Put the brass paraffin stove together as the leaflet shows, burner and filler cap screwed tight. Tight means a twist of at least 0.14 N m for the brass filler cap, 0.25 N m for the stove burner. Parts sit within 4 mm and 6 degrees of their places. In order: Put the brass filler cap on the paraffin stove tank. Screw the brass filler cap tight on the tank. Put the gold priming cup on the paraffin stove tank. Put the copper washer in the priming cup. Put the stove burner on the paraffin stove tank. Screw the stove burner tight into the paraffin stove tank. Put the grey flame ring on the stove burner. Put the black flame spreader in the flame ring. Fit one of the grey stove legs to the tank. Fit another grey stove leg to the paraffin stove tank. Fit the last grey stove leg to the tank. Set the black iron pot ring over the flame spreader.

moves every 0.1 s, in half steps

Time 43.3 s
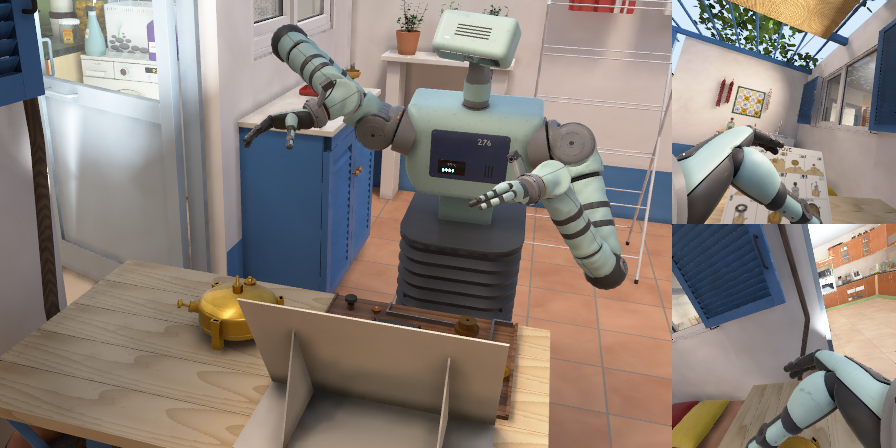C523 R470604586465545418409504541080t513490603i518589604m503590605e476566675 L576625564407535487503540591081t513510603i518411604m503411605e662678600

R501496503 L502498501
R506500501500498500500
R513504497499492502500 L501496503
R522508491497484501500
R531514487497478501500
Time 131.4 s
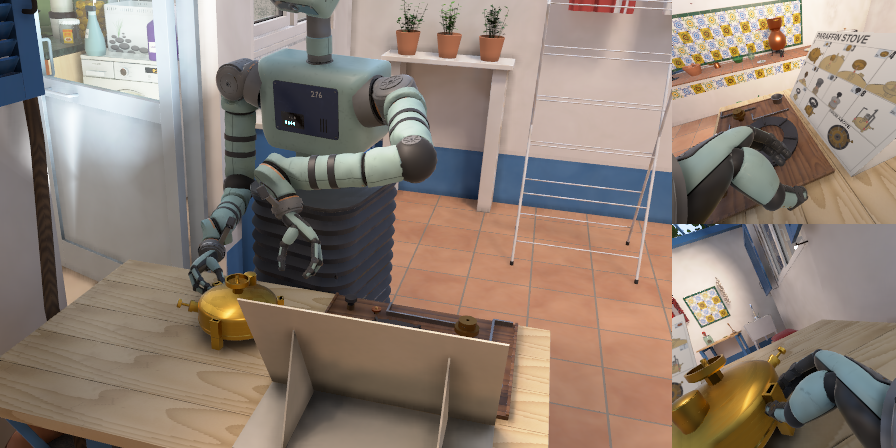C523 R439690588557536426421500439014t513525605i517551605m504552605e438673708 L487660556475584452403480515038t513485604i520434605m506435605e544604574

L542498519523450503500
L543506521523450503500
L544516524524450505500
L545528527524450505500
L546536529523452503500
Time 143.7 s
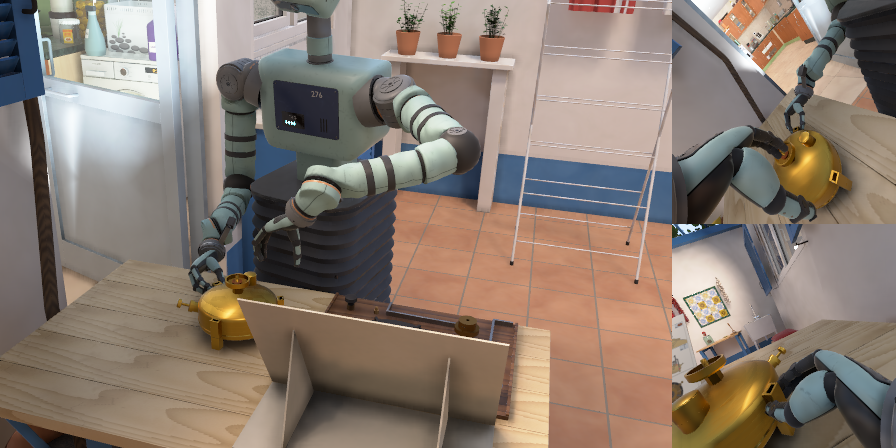C523 R439690588557536426421500439014t513525605i517551605m504552606e438672708 L480659566499600500595501468067t513500605i520421605m505421606e569601579

L590500494500446500500
L588506494501446498500
L588512494501446498500
L589520497500446500500
L587522496500446500500
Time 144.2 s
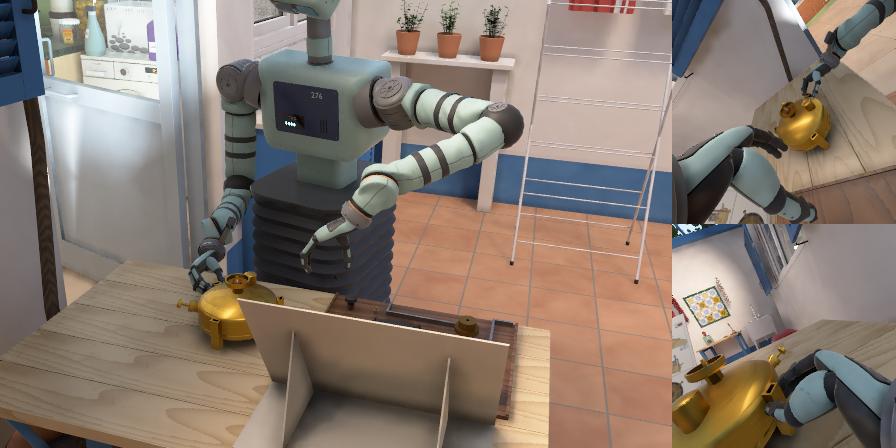C523 R439690588557536426421500439014t513525605i517551605m504552605e438673708 L504663564499600500598501520068t513501605i520420605m505421606e591591591

L587524496500444500500
L585524495500444500500
L585522495501446498500
L588522494501446498500
L588522494500444500500
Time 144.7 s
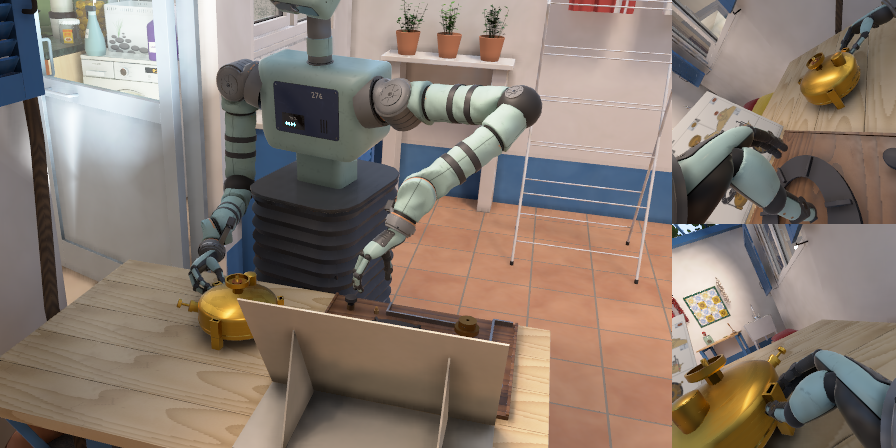C523 R439690588557536426421500439014t513525605i517551605m504552605e438673708 L529670562499600500574500567068t513501605i520420605m505421606e601584603

L588522494498444499500
L587520496498444499500
L588518494500444500500
L589516493501444498500
L588514494499444497500
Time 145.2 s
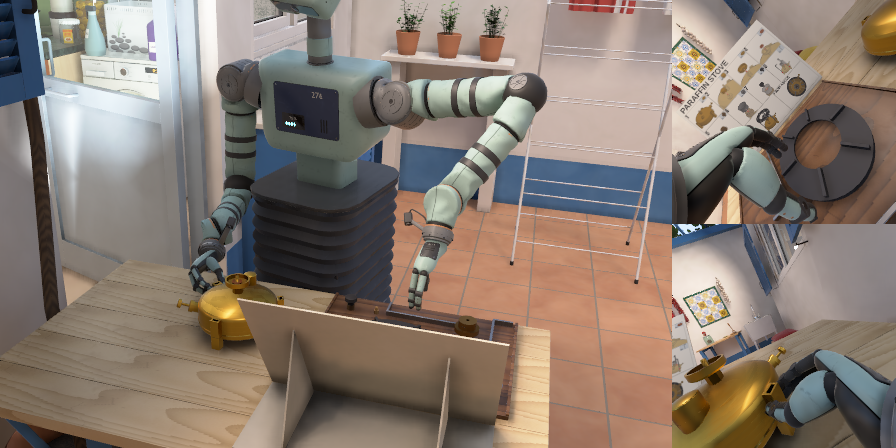C523 R439690588557536426421500439013t513525605i517551605m504552605e438673708 L553676560499600500530500595068t513501605i520420605m505421606e604579609

L588512494499444497500
L585510495498446499500
L576508495498452499500
L557504497501464498500
L537502498501478498500
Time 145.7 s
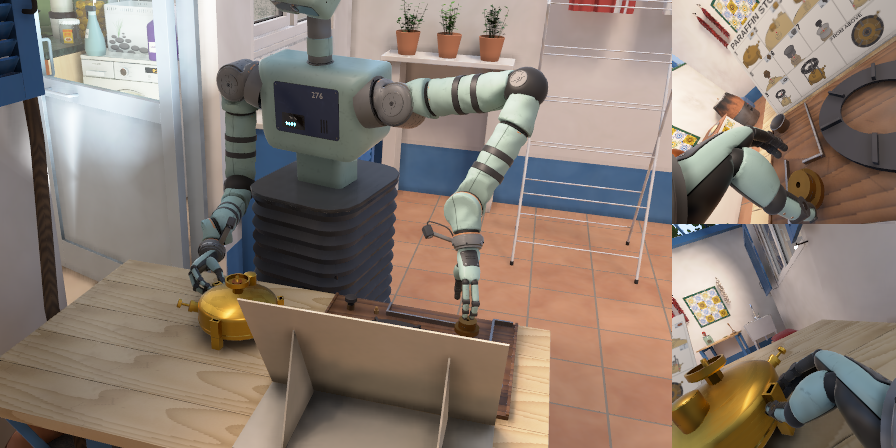C523 R439690588557536426421500439013t513525605i517551605m504552605e438673708 L574679558499600500486500599068t513501605i520420605m505421606e605577611

L518500500499490497500
hold
L498496504500498500500
hold
hold
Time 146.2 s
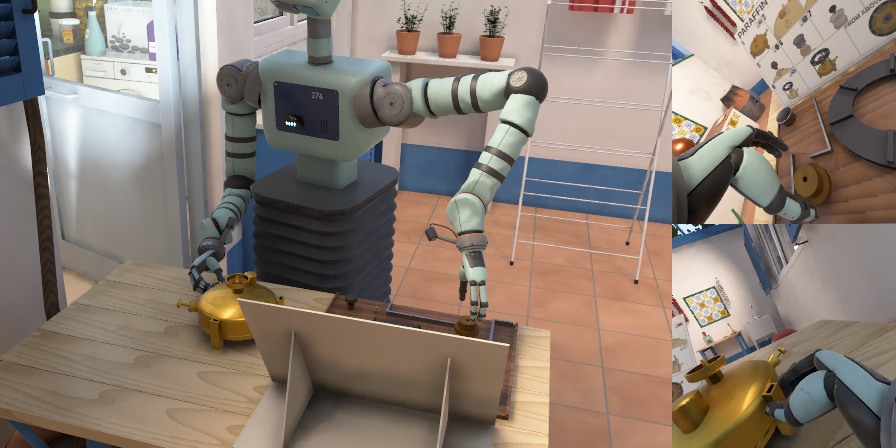C523 R439690588557536426421500439013t513525605i517551605m504552605e438673708 L576679557500600500481500598068t513501605i520420605m505421606e605577611

hold
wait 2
L499510502
L500524500
L502534501
L501538503
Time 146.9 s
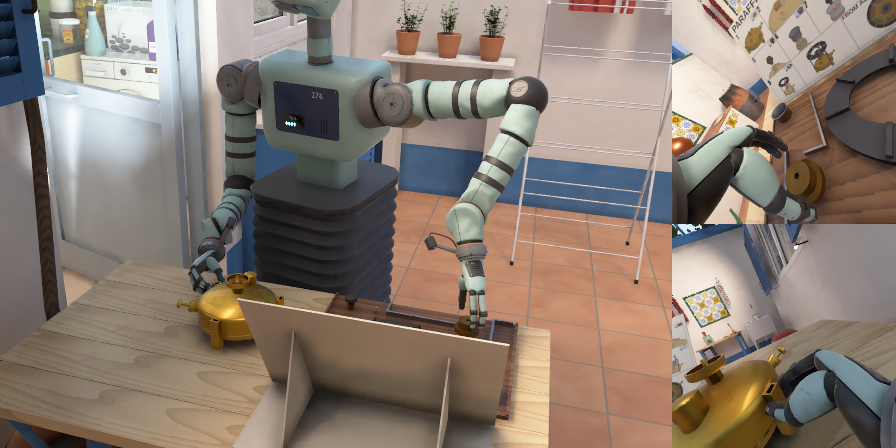C523 R439690588557536426421500439013t513525605i517551605m504552605e438673708 L576686557500600500481500598068t513501605i520420605m505421606e605581610

L498532504
L499524502
L501514503
L501508503
hold
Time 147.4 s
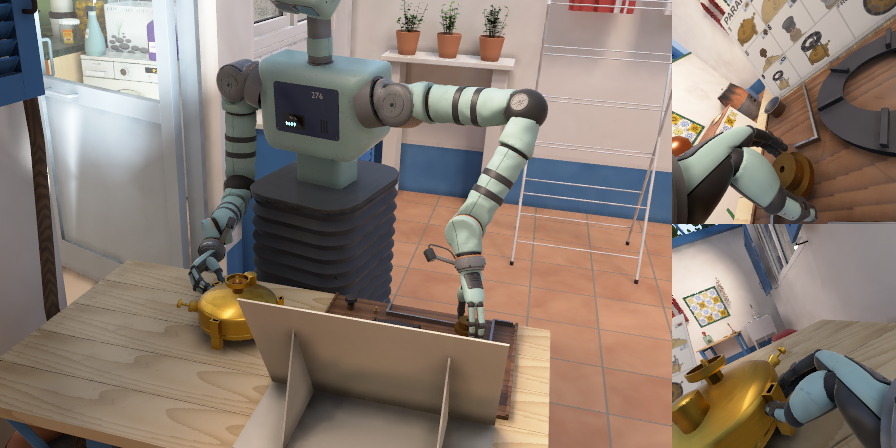C523 R439690588557536426421500439013t513525605i517551605m504552605e438673708 L576692557500600500481500598068t513501605i520420605m505421606e605588608

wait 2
Lt500496500i500505500m500504500
hold
Lt500496500i500505500m500505500
Lt500496500i500505500m500505500
Lt500496500i500505500m500505500
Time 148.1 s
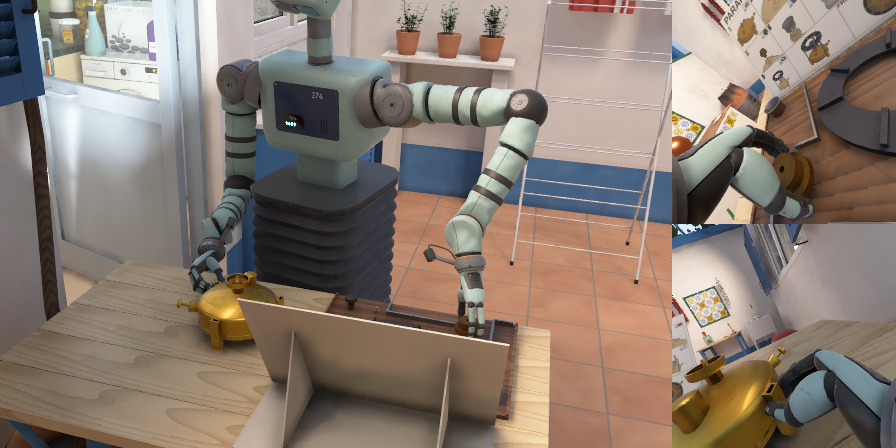C523 R439690588557536426421500439013t513525605i517551605m504552605e438673708 L576692557500600500481500598058t513497605i520427605m505426606e605588608

Lt500496500i500505500m500505500
Lt500496500i500505500m500505500
Lt500496500i500505500m500505500
Lt500496500i500501500m500505500
Lt500500499m500501500
Lt500494500i499503500m500503499
Lt501487499i499507499m500506498
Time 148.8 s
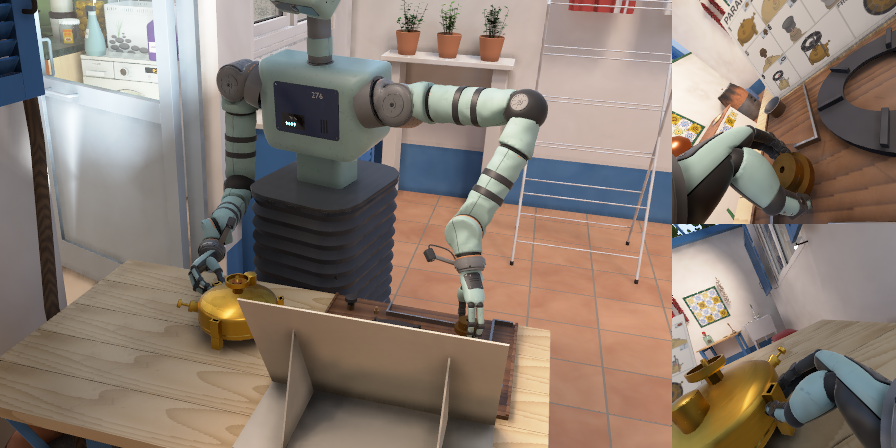C523 R439690588557536426421500439013t513525605i517551605m504552605e438673708 L576692557500600500481500598047t513492604i520432605m505433606e605588608

Lt501483499i499509499m500508498
hold
L499494502t501482498i500509499m500509498
L499488502
L496474503i499509499
L494458504
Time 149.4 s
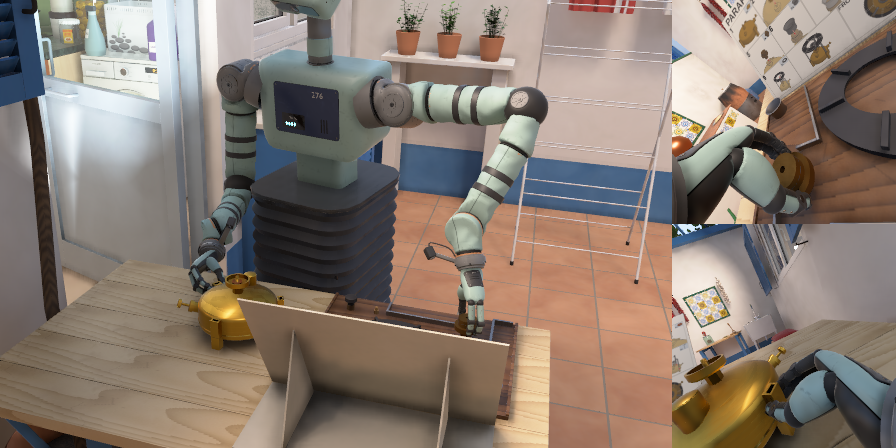C523 R439690588557536426421500439013t513525605i517551605m504552605e438673708 L576689557500600500481500598045t513491605i521433605m505434605e605586609

L483446503500502500500
L464442505
L441448506500502500500
L420462509500504500500
L404474508500504500500
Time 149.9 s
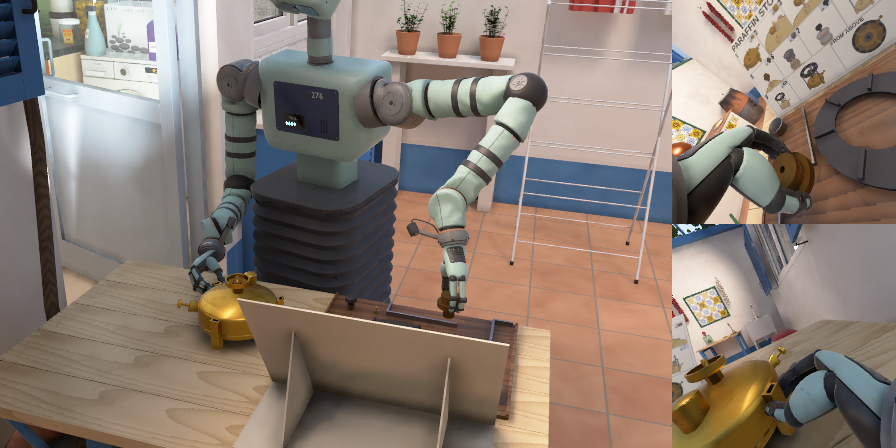C523 R439690588557536426421500439014t513525605i517551605m504552606e438673708 L564677558500600500483500598045t513491605i520433605m505434605e604580609

L399476510500504500500
L398474512500504500500e481544462
L399472510500504500500
L399470510500506500500
L401470511
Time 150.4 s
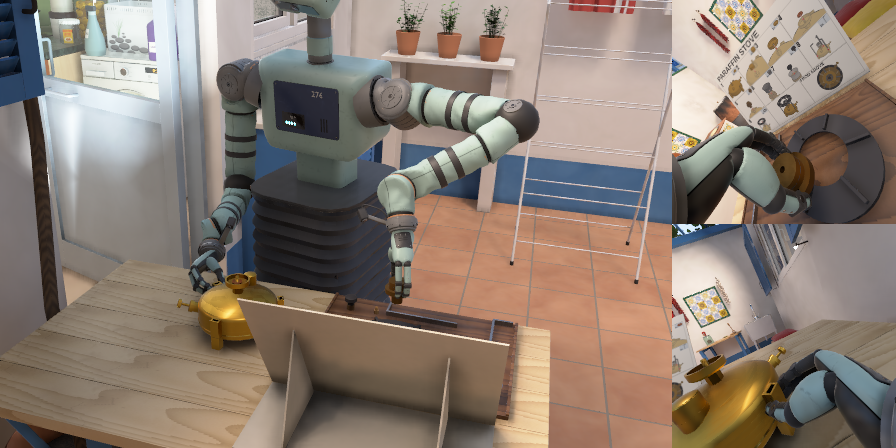C523 R439690588557536426421500439013t513525605i517551605m504552605e438673708 L536670561500600500486500599045t513491605i520433605m505434605e598593599

L401468511499504502500
L401466511499504502500
L401468511500504500500
L401468511500506500500
L403466510
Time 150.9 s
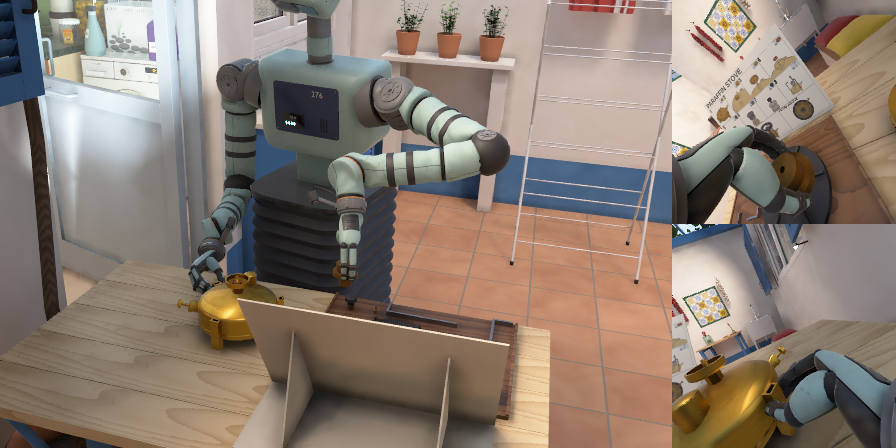C523 R439690588557536426421500439013t513525605i517551605m504552605e438673708 L509663564500600500490500600045t513491605i520433605m505434605e581606585

L402466509500504500500
L401468511500504500500
L401470511499504502500
L401476511499506502500
L401486511
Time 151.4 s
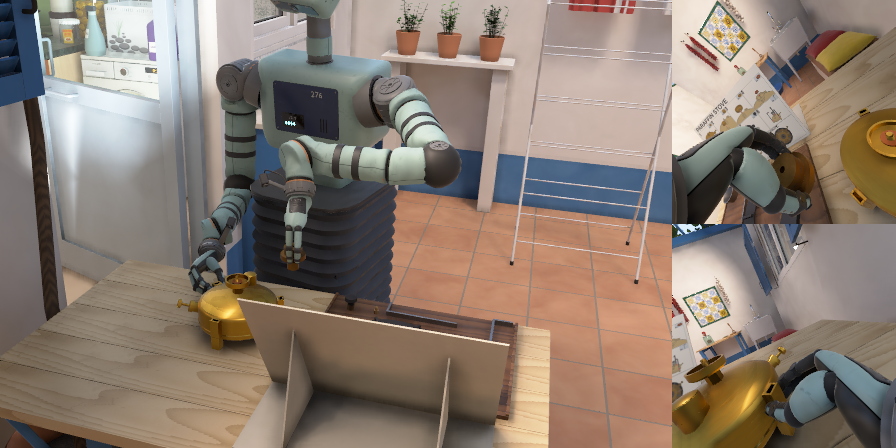C523 R439690588557536426421500439014t513525605i517551605m504552605e438673708 L482655566500600500494500600045t513491605i520433605m505434605e554609576

L401494511499504502500
L401500511499504502500t500482497
Rt503523491 L414506511499504502500
L433510509
L457512505499502502500
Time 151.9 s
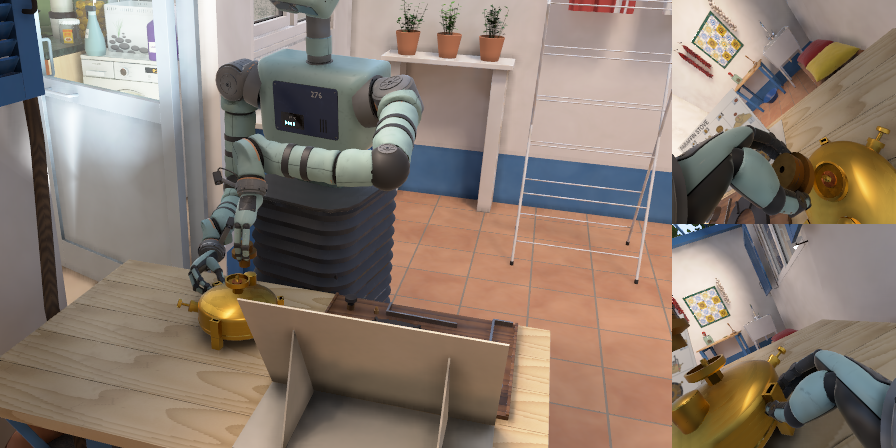C523 R439690588557536426421500439013t513525605i517551605m504552605e438673708 L457657569500600500497500600045t513491604i520433605m505434605e530611576

L480512504
L495508502
hold
hold
L502496501
hold
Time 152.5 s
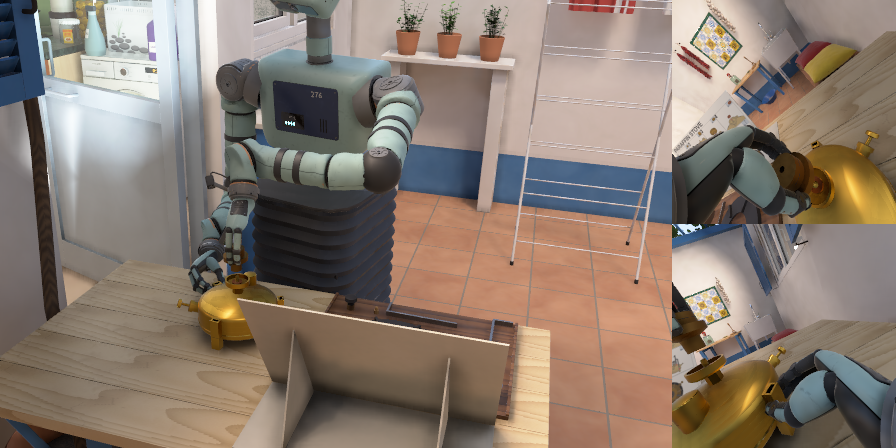C523 R439690588557536426421500439013t513525605i517551605m504552606e438673708 L454659569500600500498500600045t513491604i520433605m505434605e527613577

hold
L502502501
L502506501
L502508501
L502510501
L501510503
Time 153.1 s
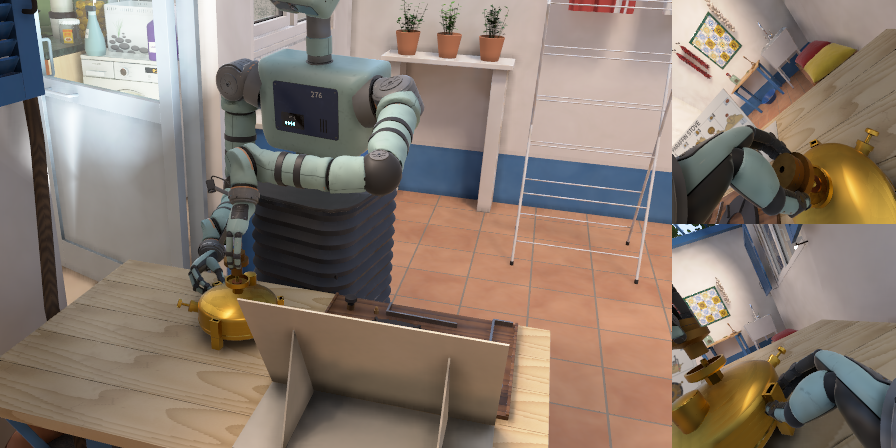C523 R439690588557536426421500439013t513525605i517551605m504552606e438673708 L454662569500600500498500600045t513491604i520433605m505434605e528615578

L501510503
L501508503
L502504501
L502502501
L501500503
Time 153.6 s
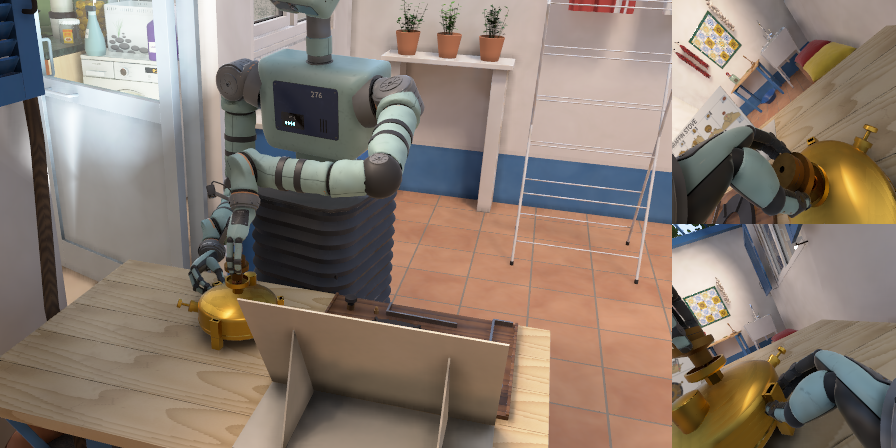C523 R439690588557536426421500439013t513525605i517551605m504552606e438673708 L455664569500600500498500600045t513491604i520433605m505434605e528617578

hold
L501496503
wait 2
L499496502500534500500
L499496502500570500500
L501498503500592500500
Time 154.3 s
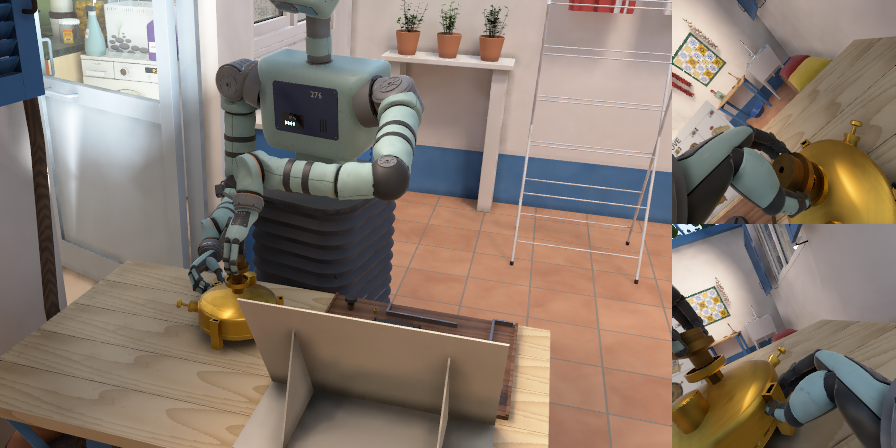C523 R439690588557536426421500439013t513526605i517551605m504552606e438673708 L454665569500600500523500597045t512491604i520433605m505434605e534618578

L499498502500604500500
L498498504499608502500
L500498504501608503500
L500498504502608501500
L500498504502608501500
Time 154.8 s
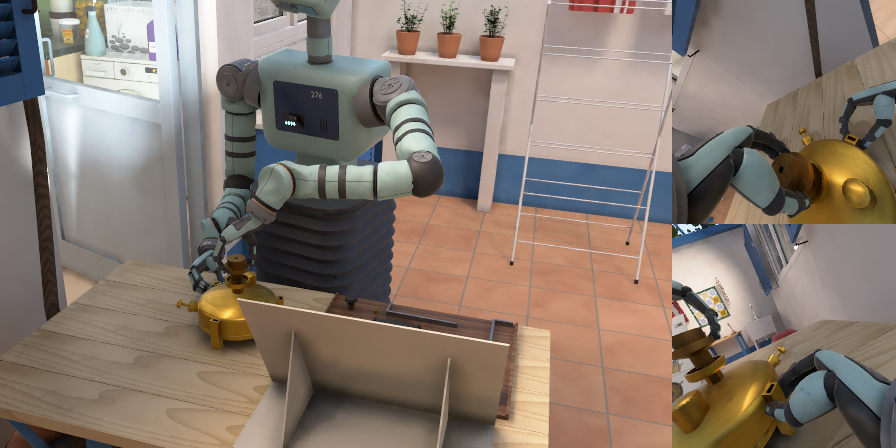C523 R439690588557536426421500439013t513526604i517552605m504552606e438673708 L454665569501600500594499533045t512491604i520433605m505433605e549614576

L501496503502608501500
L499496502502608501500t502483498
L498498504502608501500
L500496504502608501500
L500496504502608501500
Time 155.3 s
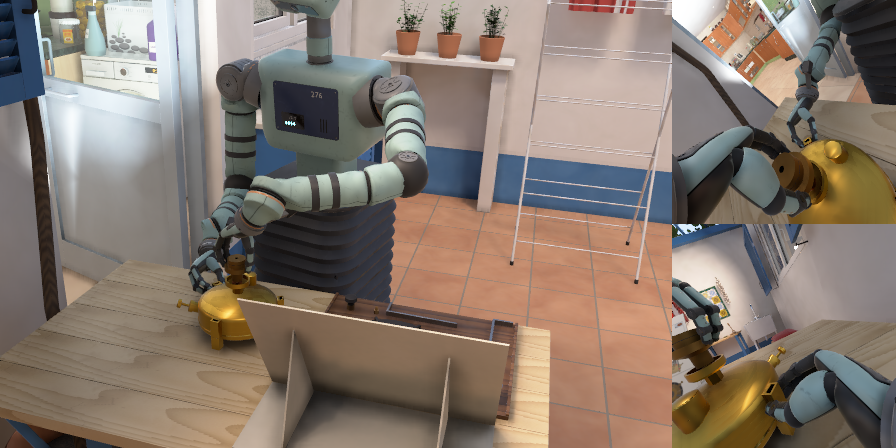C523 R439690588557536426421500439013t513526604i517552605m504552606e438673708 L454665569500600500577500436045t513491604i520433605m505433605e538615576

L499498506502606501500
L501496507501598498500
L502496505499582497500
L500496504498548499500
L500496504498518499500
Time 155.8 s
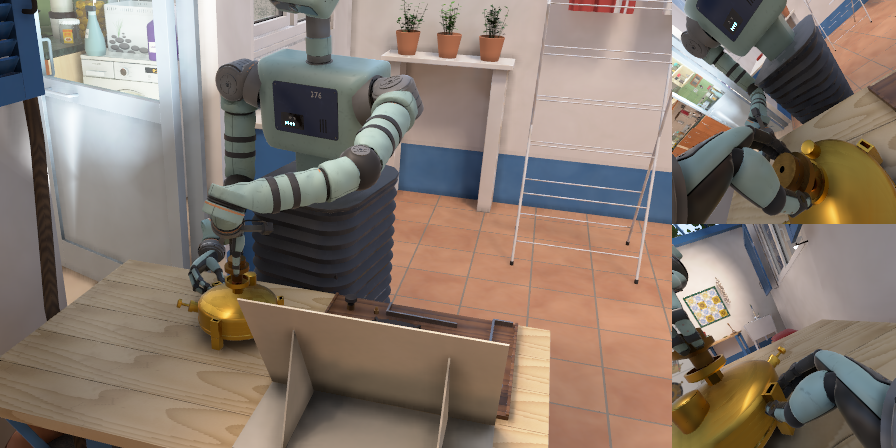C523 R439690588557536426421500439013t513526604i517552605m504552606e438673708 L454665569499600501510501401045t514492604i520433605m505434605e517613580

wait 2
Lt499487499i500507499m500505499
Lt500496500i500502500m500502500
Lt500501500i500499500m500499500
Lt500501500i500498500
Lt500501500i500498500m500498500
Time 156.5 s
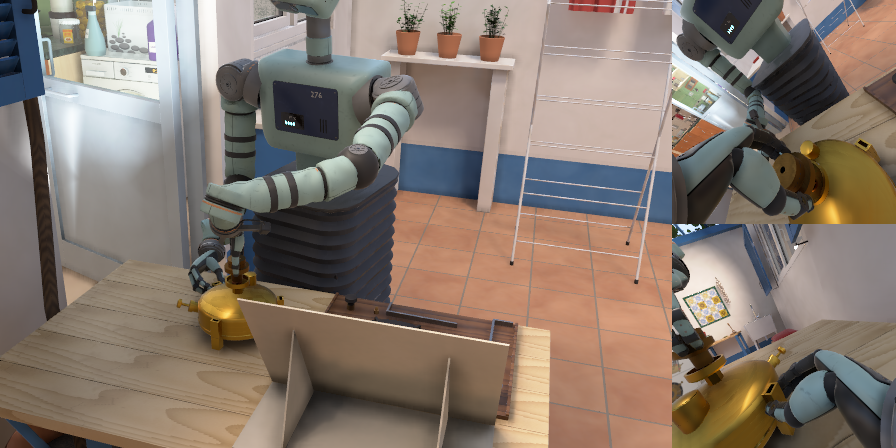C523 R439690588557536426421500439013t513526604i517552605m504552606e438673708 L454665570500600500508500400049t514494604i520432605m505433605e516613580

Lt500502500i500497500m500497500
Lt500505500i500494500m500493500
Lt499504500
Lt499501500
Lt499499500
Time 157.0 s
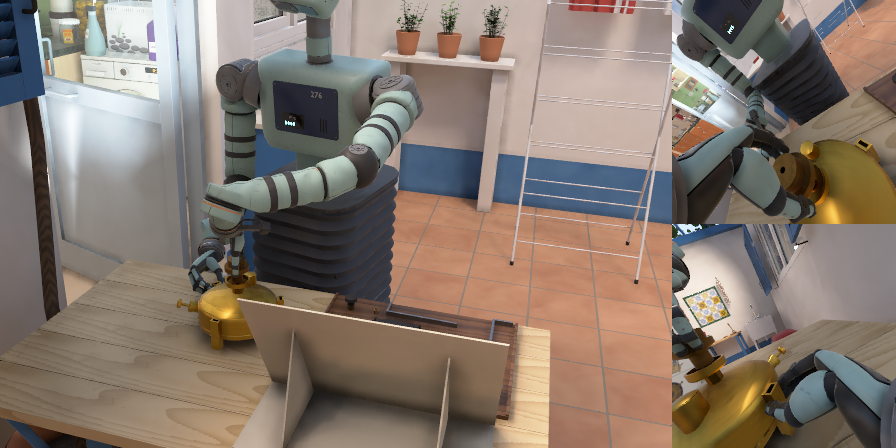C523 R439690588557536426421500439013t513526604i517552605m504552606e438673708 L454665570500600500508500400059t513498604i520426605m505426605e516613580

L502498501500494500500t499498500
L502498501500464500500
L501498503500430500500
L502498501500406500500e593510484
L503496499500394500500
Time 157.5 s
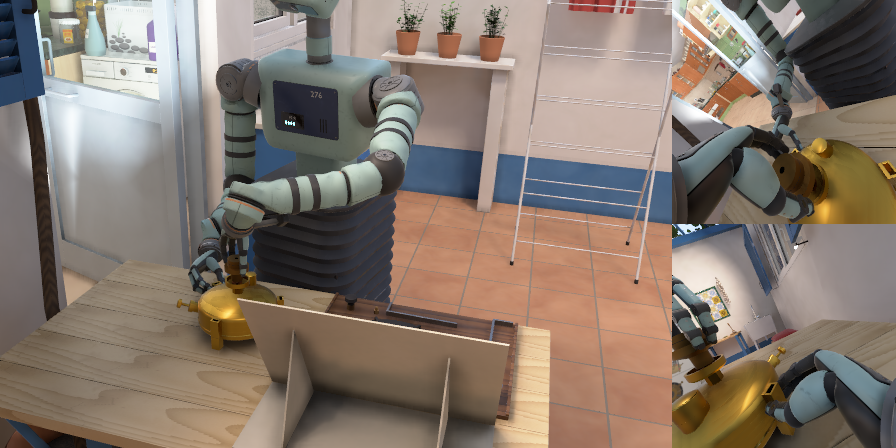C523 R439690588557536426421500439013t513526604i517552605m504552606e438673708 L454665569501600500560499420058t513496604i520426605m505426605e529615577

L503496499499388502500
L502496501501388503500
L502496501501390503500
L501496503499392502500
L500496504498394504500
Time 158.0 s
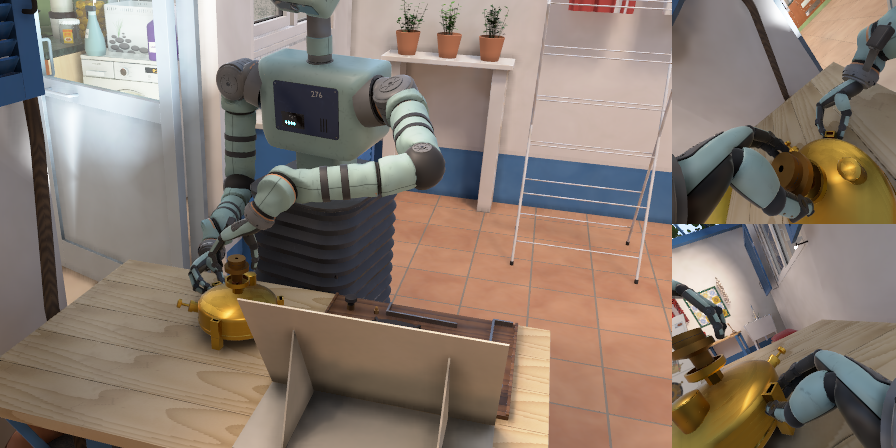C523 R439690588557536426421500439013t513526604i517552605m504552606e438673708 L454665569502600500599498512058t513496604i520426605m505426605e548610575

L500496504498394504500
L499496502499392502500
L500496500499388502500
L499496502497388501500
L499494502496388498500
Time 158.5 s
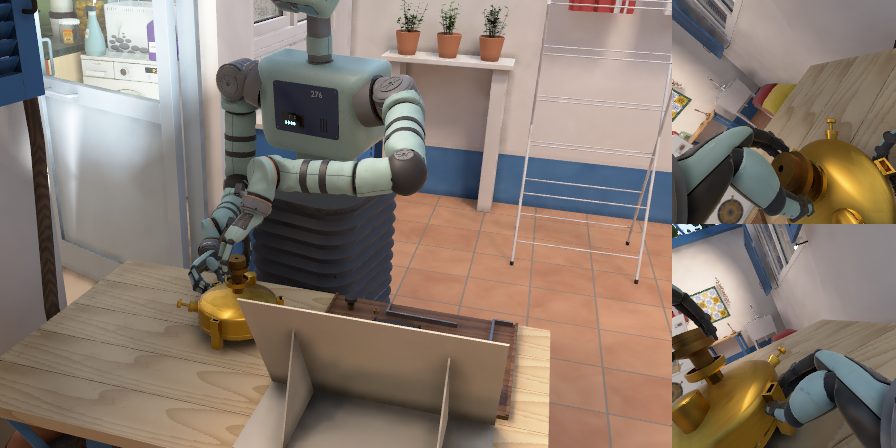C523 R439690588557536426421500439013t513526604i517552605m504552606e438673708 L454665569500600501541499591058t513496604i520426605m505426605e540614576

L499494502496396498500
L501494503496410498500
L501496503496444498500
L501496503498478499500
L501496503
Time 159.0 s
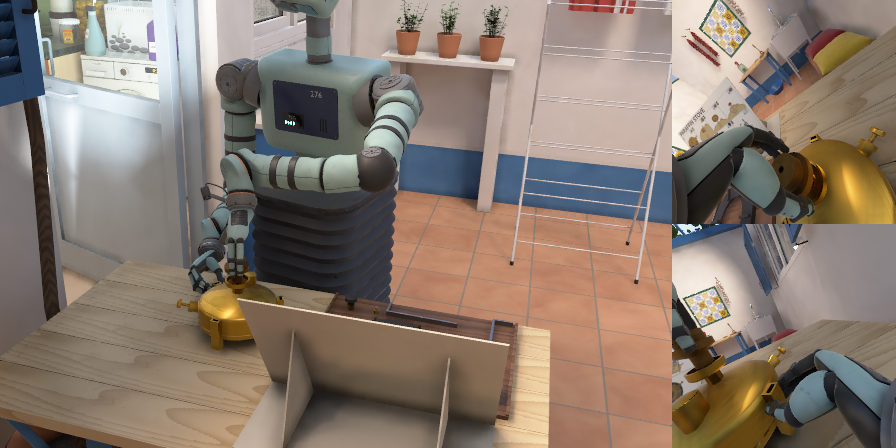C523 R439690588557536426421500439013t513526604i518552605m504552606e438673708 L454665569499600500487500599058t513496604i520426605m505426605e525613578

hold
hold
Lt500495500i500505500m500504500
Lm500505500
Lt500495500i500505500m500505500
Lt500495500i500505500m500505500
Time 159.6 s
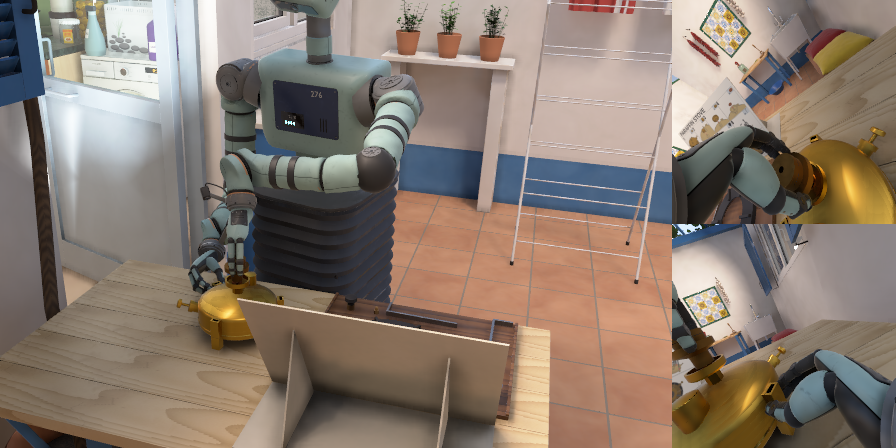C523 R439690588557536426421500439013t513526604i517552605m504552606e438673708 L454665569500600500487500599050t513492604i520430605m505430605e524613578

Lt499500500i500505500m500505500
Lt500498500i499501500m500501500
Lt501491500i499503500m500503499
Lt501484499i499506500m500506499
L501498503500514500500t501482498i499508499m500508498
L501498503500546500500i499509499m500509498
Rt502522491m500493497 L501498503500576500500t501483497
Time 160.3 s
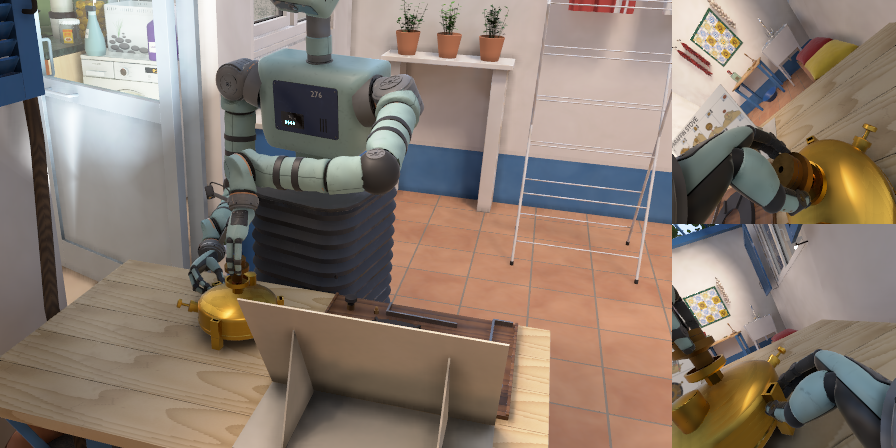C523 R439690588557536426421500439013t513526604i517552605m504552606e438673708 L454665569500600500502500600045t513490605i520432605m505432605e528615578

L501498503500598500500e580502491
L501498503500608500500
L501498503501612503500
L501498503501612503500
L500498504501610503500
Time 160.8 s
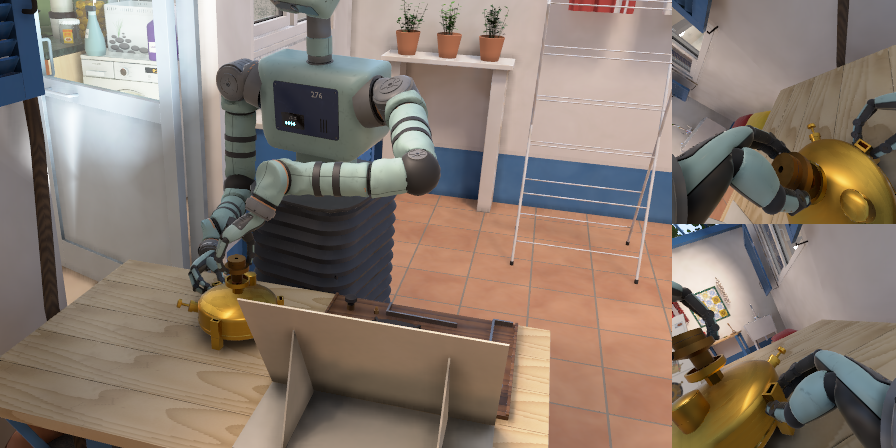C523 R439690588557536426421500439013t513526604i517552605m503552606e438673708 L454665569501600500585500553045t513490604i520432605m505432605e548613576

L501498503502608501500
L501498503502606501500
L501498503502606501500
L501498503502608501500
L501498503502612501500
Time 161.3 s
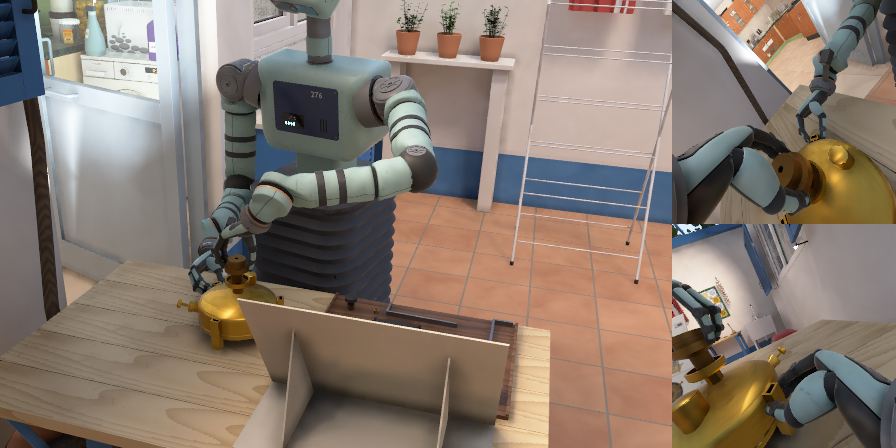C523 R439690588557536426421500439013t513526604i517552605m503552606e438673708 L455665569500600500589500455045t513490604i520432605m505432605e543612575

L500496504502612501500t500484498
L500496504500610500500
L500498504500600500500
L500496504498582499500
L500496504498546499500
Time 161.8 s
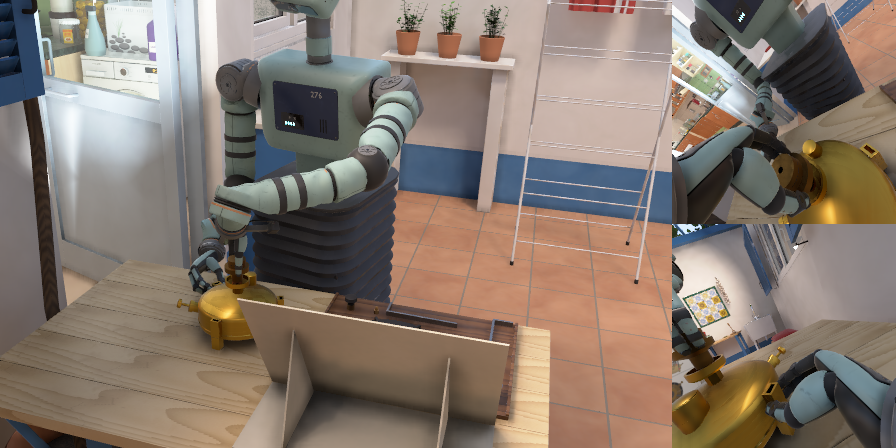C523 R439690588557536426421500439013t513526604i517552605m503552605e438673708 L455665569499600501515501401045t512491604i520433605m505433605e519612579

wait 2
Lm500507499
Lt500492500i500503500m500503500
Lt500501500i500499500m500499500
hold
Lt500501500i500498500m500498500
